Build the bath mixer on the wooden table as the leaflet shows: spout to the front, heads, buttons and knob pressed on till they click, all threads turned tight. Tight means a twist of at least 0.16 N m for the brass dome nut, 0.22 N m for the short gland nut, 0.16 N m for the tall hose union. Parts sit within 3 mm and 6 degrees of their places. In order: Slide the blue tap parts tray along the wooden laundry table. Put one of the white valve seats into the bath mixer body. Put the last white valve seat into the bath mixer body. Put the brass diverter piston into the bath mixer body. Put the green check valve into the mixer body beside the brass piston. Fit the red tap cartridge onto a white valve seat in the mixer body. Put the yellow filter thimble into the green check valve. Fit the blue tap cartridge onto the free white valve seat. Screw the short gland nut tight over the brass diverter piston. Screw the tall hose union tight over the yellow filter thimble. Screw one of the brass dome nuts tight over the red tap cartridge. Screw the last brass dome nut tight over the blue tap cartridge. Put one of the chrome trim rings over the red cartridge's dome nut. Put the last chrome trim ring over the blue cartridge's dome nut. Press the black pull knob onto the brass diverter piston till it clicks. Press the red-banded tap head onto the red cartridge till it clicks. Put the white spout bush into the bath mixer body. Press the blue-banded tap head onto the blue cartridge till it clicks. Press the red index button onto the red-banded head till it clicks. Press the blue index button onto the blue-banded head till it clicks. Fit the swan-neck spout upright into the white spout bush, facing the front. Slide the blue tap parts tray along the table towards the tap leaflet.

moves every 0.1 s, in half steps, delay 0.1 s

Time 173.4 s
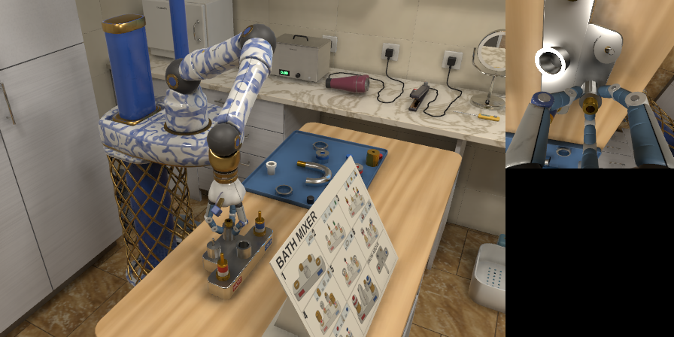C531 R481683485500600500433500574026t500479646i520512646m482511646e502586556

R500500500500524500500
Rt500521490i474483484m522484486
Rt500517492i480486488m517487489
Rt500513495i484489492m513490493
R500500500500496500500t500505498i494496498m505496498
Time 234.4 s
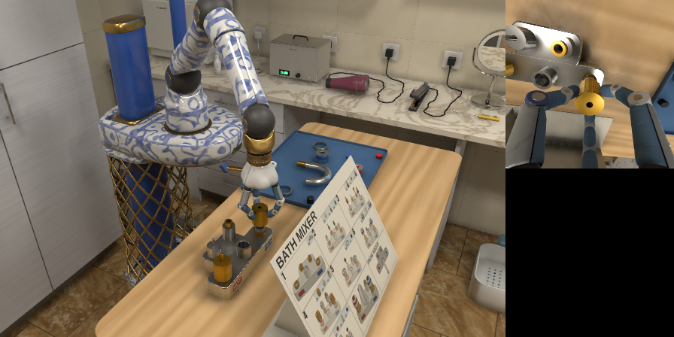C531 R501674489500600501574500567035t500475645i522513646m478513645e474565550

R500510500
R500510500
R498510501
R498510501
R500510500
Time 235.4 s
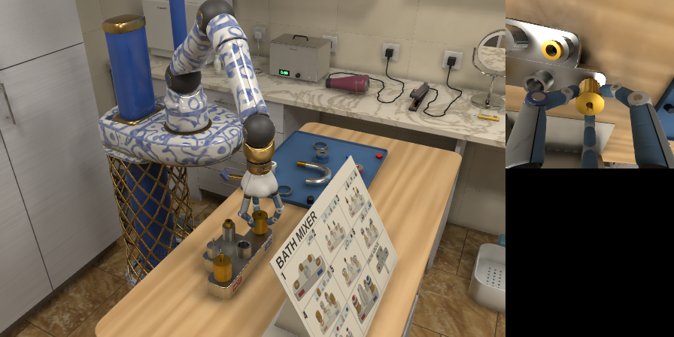C531 R501680489500600501574500567035t500475645i522513646m478513645e475568548

R500508500
hold
hold
R500502500500544500500
R500502500498588501500
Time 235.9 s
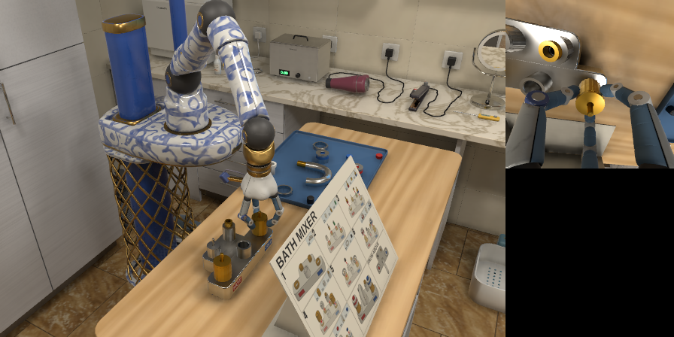C531 R501681489500600500577500564035t500475645i523513646m478513645e476569548

R501502502498606501500
R500502500500610500500
R500502500502612499500t500519492i472487484m526484485
R500502500501610502500
R501502502501610502500e537514517
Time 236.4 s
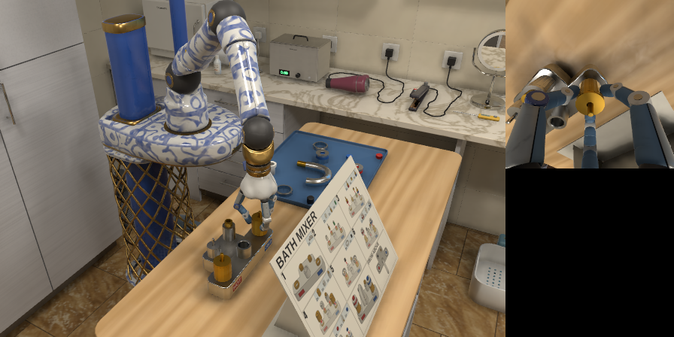C531 R501681489501600500596499471035t500475645i523513646m478513645e482569551

R501502502501608502500
R500502500500610500500
R500502500500610500500
R500502500500610500500
R500502500501610502500
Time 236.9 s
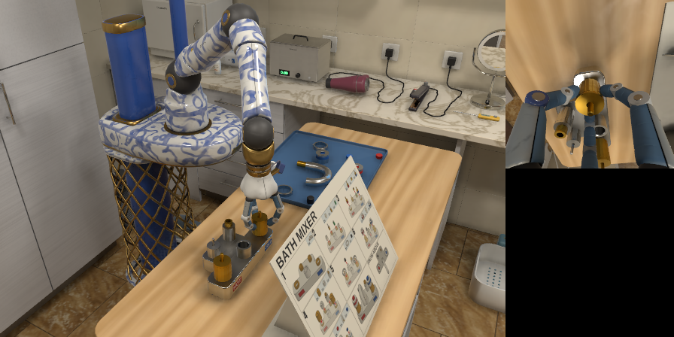C531 R501681489500600500528500404035t500475645i522513646m478513645e490572555

R500502500501610502500e535522515
R502502499501608502500
R502502499498610501500
R500502500498610501500
R500502500500610500500
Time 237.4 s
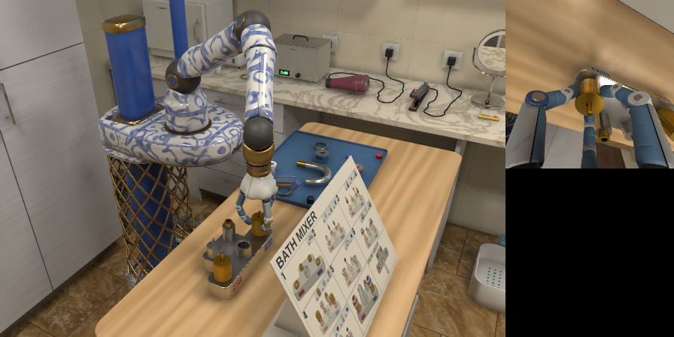C531 R501681489500600500433500425035t500474645i522513645m477512645e498577559

R502502499501610502500
R502502499501610502500t500520491m527486484e530528512
R502502499498608501500
R502502499498608501500
R502502499500610500500
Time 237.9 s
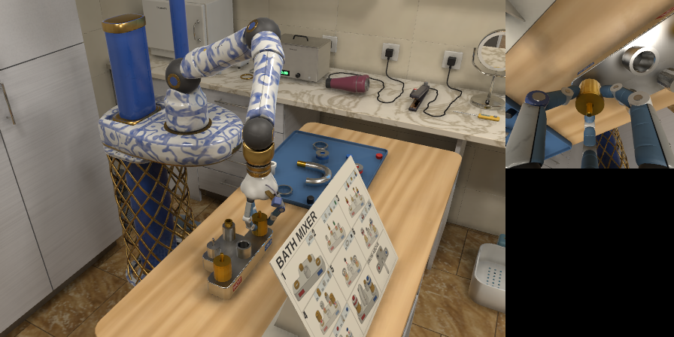C531 R501682489500600500401500516035t500475645i522513645m477513646e505583562

R502502499501608502500e522530508
R502502499501602502500
R502502499500564500500
R500502500500524500500
hold
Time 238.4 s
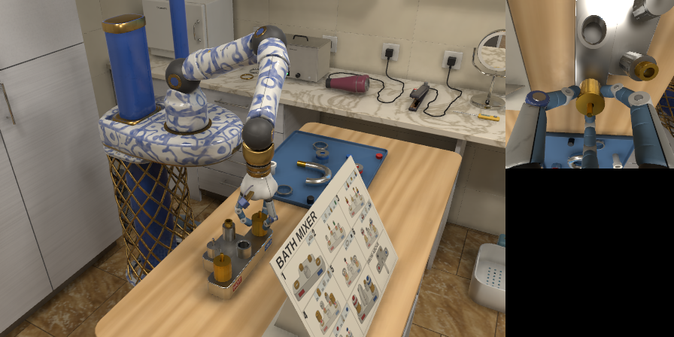C531 R501682489501600500442500581035t500476645i522514645m478513646e509589564

hold
R500500500500500500500
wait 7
Rt500517492i474486485m527486484
R500502500500496500500t500508497i487493495m514493495
R500502500500490500500t500499500i499500500m500500501
R502502499500478500500i501500500m499500500
